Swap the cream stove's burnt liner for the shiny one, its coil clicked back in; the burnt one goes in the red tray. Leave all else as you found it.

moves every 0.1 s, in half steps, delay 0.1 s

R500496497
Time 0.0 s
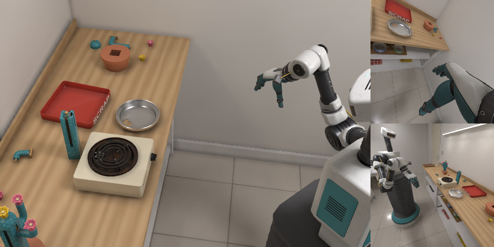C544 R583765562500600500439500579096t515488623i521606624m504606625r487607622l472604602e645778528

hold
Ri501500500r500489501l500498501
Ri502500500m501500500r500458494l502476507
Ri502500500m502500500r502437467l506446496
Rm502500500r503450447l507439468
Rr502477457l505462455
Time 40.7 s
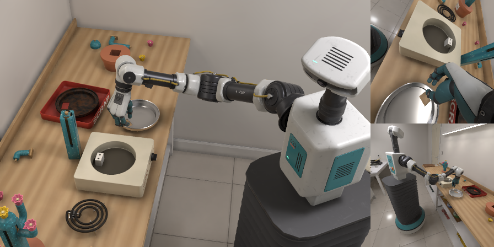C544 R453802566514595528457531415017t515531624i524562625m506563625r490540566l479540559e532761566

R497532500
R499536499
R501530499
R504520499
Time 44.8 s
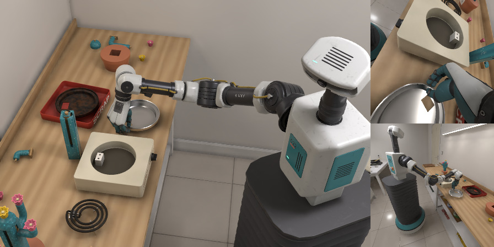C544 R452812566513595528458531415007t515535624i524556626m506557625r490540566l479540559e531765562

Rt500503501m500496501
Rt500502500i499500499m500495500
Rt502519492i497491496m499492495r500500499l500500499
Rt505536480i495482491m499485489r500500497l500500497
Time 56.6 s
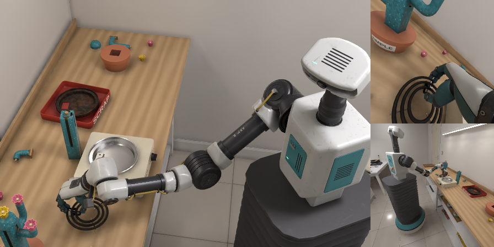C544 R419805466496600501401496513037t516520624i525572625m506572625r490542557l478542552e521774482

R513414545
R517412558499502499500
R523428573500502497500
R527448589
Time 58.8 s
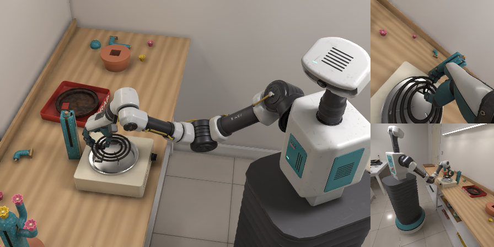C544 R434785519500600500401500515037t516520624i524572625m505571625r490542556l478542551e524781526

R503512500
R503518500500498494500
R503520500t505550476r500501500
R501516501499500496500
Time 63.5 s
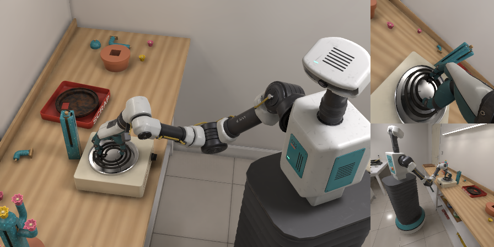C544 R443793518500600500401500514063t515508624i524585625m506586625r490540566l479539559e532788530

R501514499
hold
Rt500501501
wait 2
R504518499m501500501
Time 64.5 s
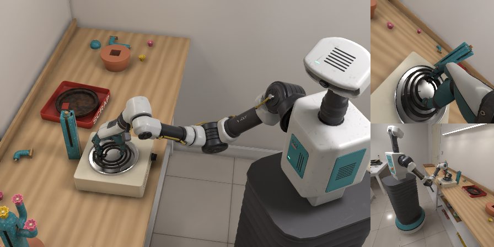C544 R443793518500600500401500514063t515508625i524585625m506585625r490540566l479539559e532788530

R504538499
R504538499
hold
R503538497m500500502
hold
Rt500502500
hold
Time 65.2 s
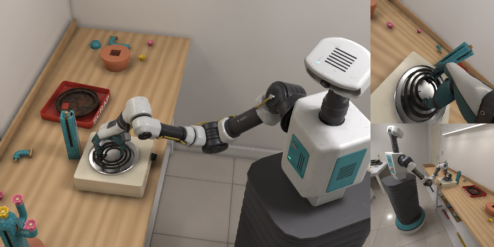C544 R443793518500600500401500514063t515507624i524585625m506585625r490540566l479539559e532788530

R504532499
R504526499i500501500m501501502
R504516499
R504506499t499503500
R503494497
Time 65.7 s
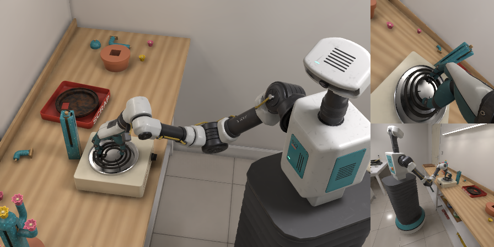C544 R443793518500600500401500514062t515508624i524585625m507585625r490540566l479539559e533788530

R504482496t499501500m500501501
R504466496t500499500
R503448497m499500499
R503432497
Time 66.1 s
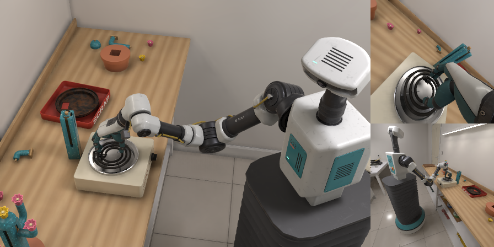C544 R443789518501600500401501514061t514510624i524586625m507586626r490540566l479539559e531787530

R503422497
R501420499
R501424499
R503436500
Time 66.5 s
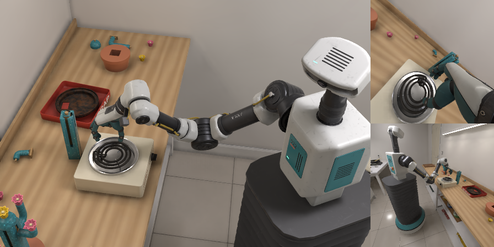C544 R443775518501600500401501514062t514509624i524586625m506586626r490540566l479539559e524782528

R504452499
R504470499
R503482497
hold
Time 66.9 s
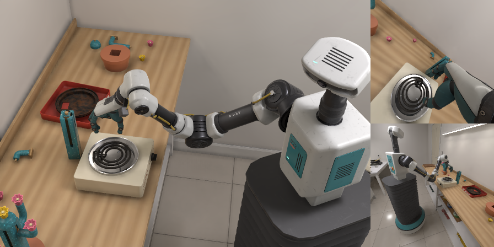C544 R444767518501600500401501514062t514509624i524586625m506586626r490540566l479539559e519777526

hold
hold
hold
R501496499
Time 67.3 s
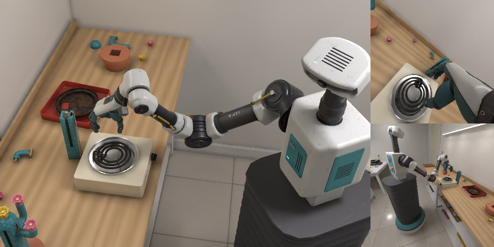C544 R443766518501600500401501514062t514509624i524586625m506586626r490540566l479539559e519776526

hold
hold
hold
hold
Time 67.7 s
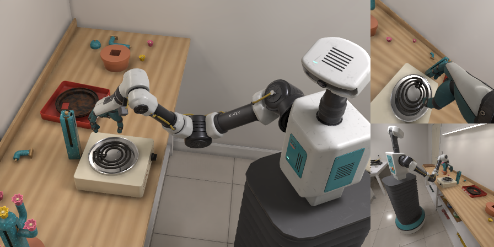C544 R443766518502600500401501514062t514509624i524586625m506586626r490540566l479539559e519776526

done
